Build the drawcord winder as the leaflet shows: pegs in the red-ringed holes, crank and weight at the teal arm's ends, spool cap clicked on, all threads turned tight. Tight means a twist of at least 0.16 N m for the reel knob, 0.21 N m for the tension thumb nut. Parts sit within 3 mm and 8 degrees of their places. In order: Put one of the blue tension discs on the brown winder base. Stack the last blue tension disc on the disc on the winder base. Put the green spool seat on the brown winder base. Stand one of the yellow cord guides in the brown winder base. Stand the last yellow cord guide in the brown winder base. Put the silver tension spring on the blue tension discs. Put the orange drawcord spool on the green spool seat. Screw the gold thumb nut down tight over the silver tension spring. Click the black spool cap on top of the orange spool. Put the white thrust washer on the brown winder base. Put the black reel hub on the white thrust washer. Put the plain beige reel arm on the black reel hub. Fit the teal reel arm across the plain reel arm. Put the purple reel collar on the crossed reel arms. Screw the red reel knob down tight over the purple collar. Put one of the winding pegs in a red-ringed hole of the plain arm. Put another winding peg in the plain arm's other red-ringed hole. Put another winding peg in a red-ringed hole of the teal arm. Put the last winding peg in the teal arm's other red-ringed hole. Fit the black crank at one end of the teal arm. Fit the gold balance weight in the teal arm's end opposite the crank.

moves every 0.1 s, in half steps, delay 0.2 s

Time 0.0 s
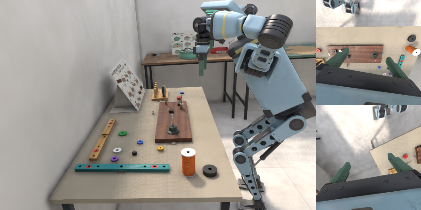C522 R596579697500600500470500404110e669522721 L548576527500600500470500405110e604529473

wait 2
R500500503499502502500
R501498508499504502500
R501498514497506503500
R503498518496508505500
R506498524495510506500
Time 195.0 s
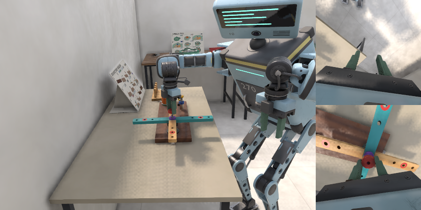C522 R509623514500600501546501411036e513576592 L586604422500600499544500410048e654571394

R501508498
R502508501
R502508501
R500510500
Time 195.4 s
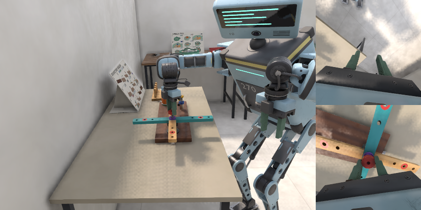C522 R509624514500600501546501411036e513577592 L586604422500600499544500410048e654571394

R500510500
R500510500
R500510500
R500508500
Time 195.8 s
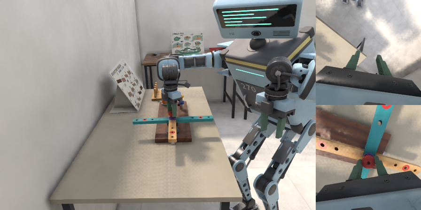C522 R509626514500600501546501411036e513578592 L586604422500600499544500410048e654571394

hold
R500500500
hold
hold
hold
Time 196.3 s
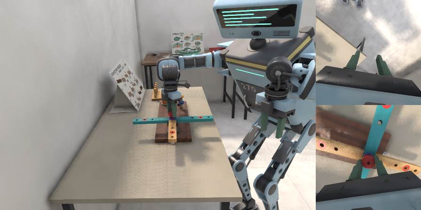C522 R509626514500600501546501411036e513578592 L586604422500600499544500410048e654571394

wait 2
R500500500500548500500
R500500500500598500500
R500500500500614500500
R500500500500614500500
R500500500500616500500
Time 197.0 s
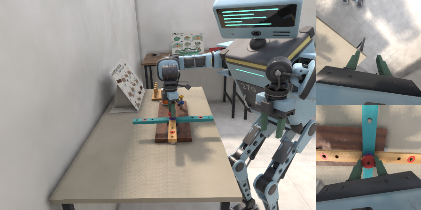C522 R509626514500600500500500400036e513579592 L586604422500600499544500410048e654571394

R500500500503618500500
R500500500503616500500e500496500
R500500500501616498500
R500500500503616500500
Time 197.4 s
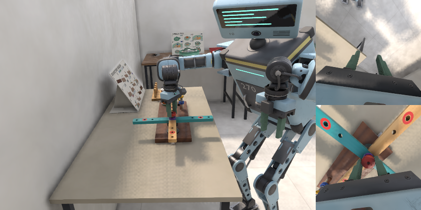C522 R509626514500600500423500437036e513579592 L586604422500600499544500410048e654571394

R500500500503616500500
R500500500501616498500
R500500500501616498500
R500500500501616498500
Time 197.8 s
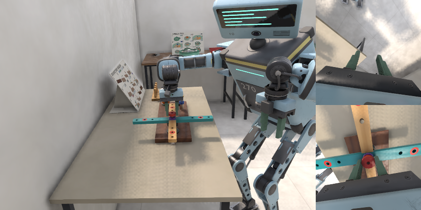C522 R509626514499600501402499519036e513580592 L586604422500600499544500410048e654571394

R500500500501616498500e500498500
R500500500501618498500
R500500500503618500500
R500500500503616500500
